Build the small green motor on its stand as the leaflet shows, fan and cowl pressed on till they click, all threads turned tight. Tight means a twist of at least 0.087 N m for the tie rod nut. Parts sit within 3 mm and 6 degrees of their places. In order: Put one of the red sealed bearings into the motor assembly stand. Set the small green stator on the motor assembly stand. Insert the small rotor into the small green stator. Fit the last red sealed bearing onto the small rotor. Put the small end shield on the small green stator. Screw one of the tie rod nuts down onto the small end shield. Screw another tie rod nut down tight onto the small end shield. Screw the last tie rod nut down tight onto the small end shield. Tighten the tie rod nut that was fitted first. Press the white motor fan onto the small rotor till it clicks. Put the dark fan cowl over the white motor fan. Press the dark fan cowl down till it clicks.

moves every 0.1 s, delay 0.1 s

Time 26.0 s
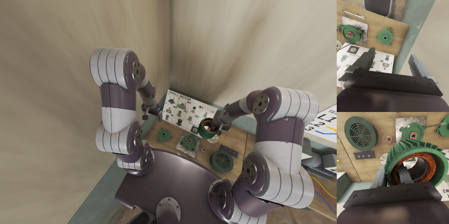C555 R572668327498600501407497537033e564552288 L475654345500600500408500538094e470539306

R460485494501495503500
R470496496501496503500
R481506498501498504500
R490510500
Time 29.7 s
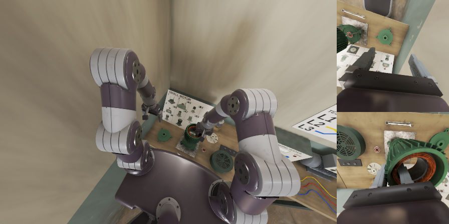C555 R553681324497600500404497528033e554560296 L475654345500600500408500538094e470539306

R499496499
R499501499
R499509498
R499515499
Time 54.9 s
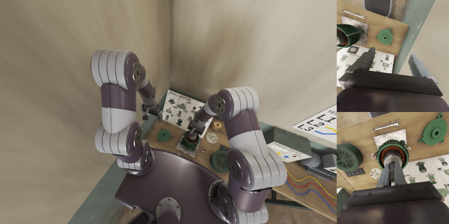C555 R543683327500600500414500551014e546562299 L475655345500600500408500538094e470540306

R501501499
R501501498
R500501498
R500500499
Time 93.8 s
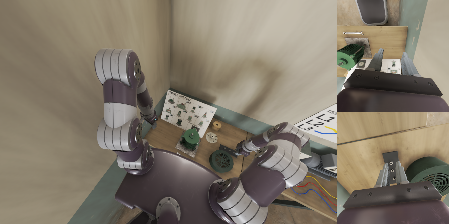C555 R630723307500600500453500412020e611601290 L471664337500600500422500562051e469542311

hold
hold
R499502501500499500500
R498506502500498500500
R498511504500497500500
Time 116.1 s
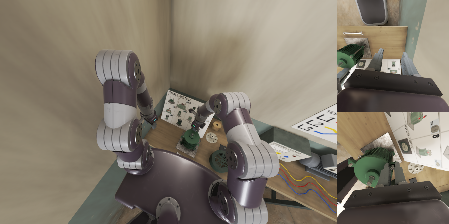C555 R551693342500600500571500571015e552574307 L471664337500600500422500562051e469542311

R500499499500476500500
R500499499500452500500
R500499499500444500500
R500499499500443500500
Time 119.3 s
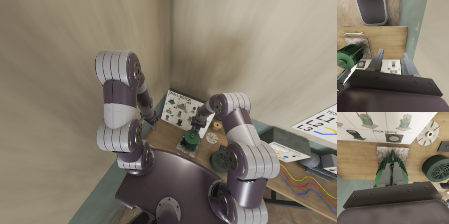C555 R551692342500600500596500472009e552574306 L471664337500600500422500562051e470542311

R501499498500555501500
R501499498500556501500
R501499498499557500500
R501499498499557500500
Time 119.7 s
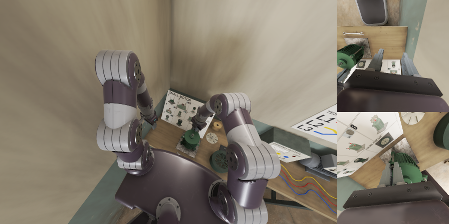C555 R551692342500600500549501413009e552574306 L471664337500600500422500562051e470542311

R501499498500557500500
R501499498500557500500
R501499499500557500500
R501499499500557500500
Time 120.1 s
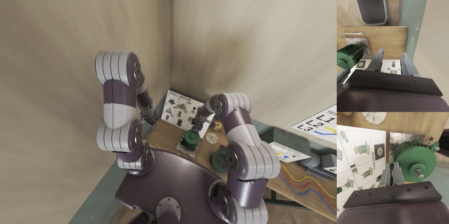C555 R551692342500600500465500406009e552574306 L471664337500600500422500562051e470542311

R501499499500556500500
R501499499500556501500
R501499499500557501500
R501499499500557500500
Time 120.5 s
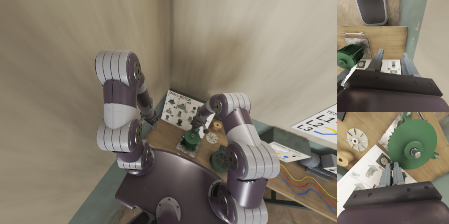C555 R551692342500600500406500467009e552575307 L471664337500600500422500562051e470542311

R501499499500556500500
R501499499500556500500
R501500499500558500500
R501500499500557500500
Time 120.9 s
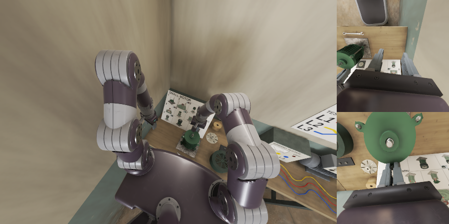C555 R551692342500600500414500551009e552575307 L471664337500600500422500562051e470542311

R501500499500557500500
R501500499501556500500
R501500499501556500500
R501500499500557500500
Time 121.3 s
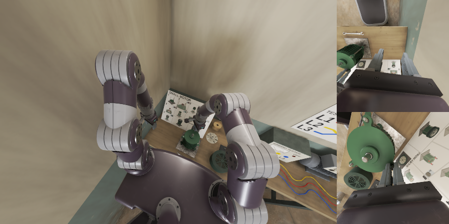C555 R551692342500600500483500599009e552575307 L471664337500600500422500562051e470543311

R501500499500557500500
R501500498501553500506
R501500498501533500500
R500499499
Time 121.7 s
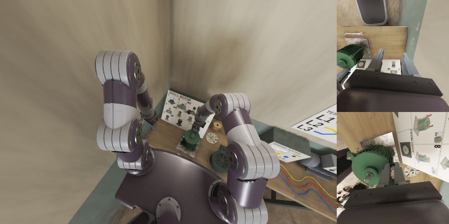C555 R551692342500600500563500577015e552575307 L471664337500600500422500562051e470542311

R500498499500501500500
hold
hold
hold
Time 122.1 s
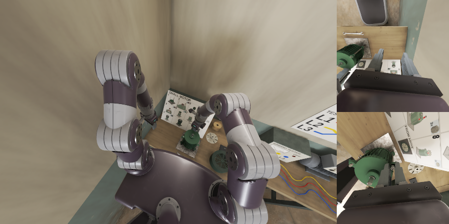C555 R551692342500600500571500571015e552575307 L471664337500600500422500562051e469542311

R500500499500476500500
R500500499500452500500
R500499499500444500500
R501499498500443500500
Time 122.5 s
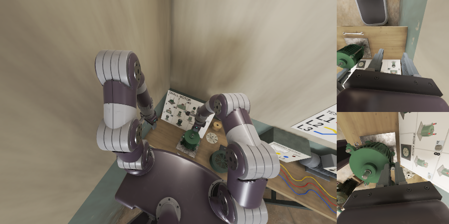C555 R550692342500600500531500595015e552575307 L471664337500600500422500562051e469542311

R501499498500443500500
R500499499500443500500
R500499499500443500500
R500499499500443500500
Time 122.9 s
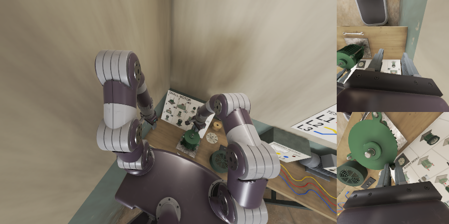C555 R551692342500600500447500585015e552575307 L471664337500600500422500562051e469542311

R500499499500443500500
R501500499500443500500
R501500499500444500500
R500499498500443500500
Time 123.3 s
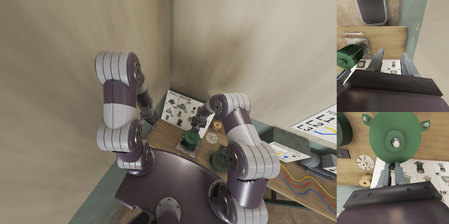C555 R551693342500600500401500514015e552575307 L471664337500600500422500562051e469542311

R500499498500443500500
R500499499501443500500
R501499499501443500500
R501499499500443499500
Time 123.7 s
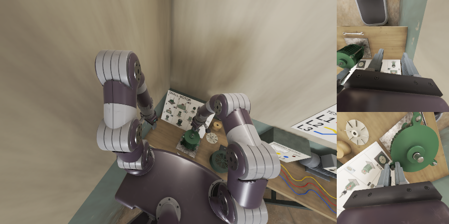C555 R550692342500600500426500433015e552575306 L471664337500600500422500562051e469542311

R500499499500443499500
R500499499500443500500
R500499499500443500500
R500499499500444500500
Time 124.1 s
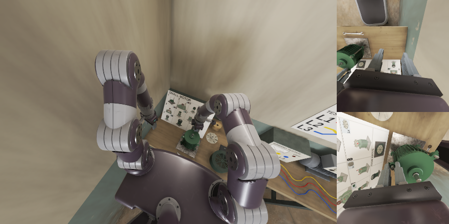C555 R551692342500600500504500400015e552575306 L471664337500600500422500562051e469542311

R501499499500443500500
R501500499501443500500
R500500498501443500500
R500499498500447500500
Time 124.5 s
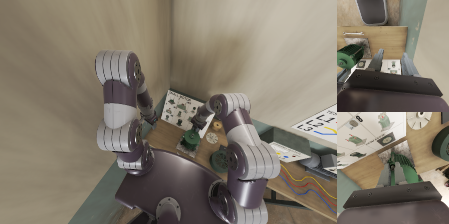C555 R551693342500600500579500439015e552575306 L471664337500600500422500562051e469542311

R500499499500467500500
R500499499500490500493
R501499499500499500500
R501499499
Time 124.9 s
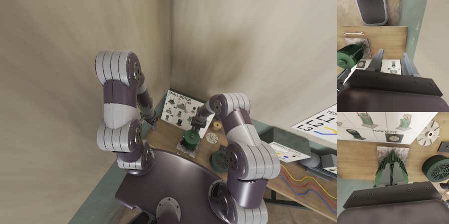C555 R551692342500600500597500475010e552575306 L471664337500600500422500562051e469542311

hold
R501499498500504500500
R501499498500524500500
R501499498500546500500
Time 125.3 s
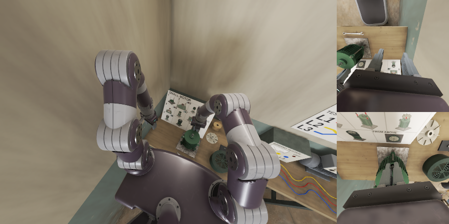C555 R551692342500600500595500468009e552575306 L471664337500600500422500562051e470542311

R501499498500556500500
R501499498500557500500
R500499498500557500500
R500499498500556500500
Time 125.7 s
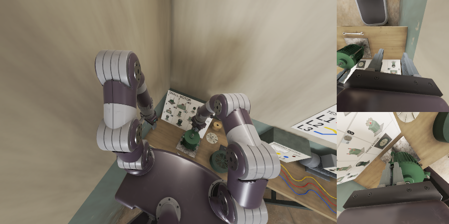C555 R551693342500600500539500408009e552575306 L471664337500600500422500562051e470542311

R500499498500556500500
R500499498500557500500
R500499498500557500500
R501499499500557501500
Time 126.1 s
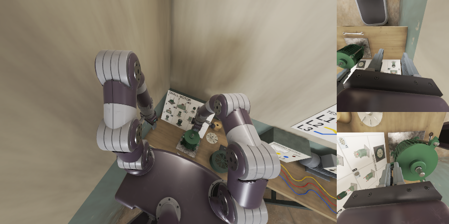C555 R550693342500600500455500411009e551575306 L471664337500600500422500562051e469542311

R501499499500556501500
R501499499500557500500
R501499499500557500500
R500499499500557500500
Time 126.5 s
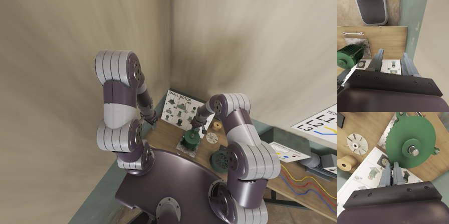C555 R551693342500600500403500477009e552575306 L471664337500600500422500562051e470542311

R501499499500557501500
R501499499500557501500
R501499499500557500500
R501499499500556500500
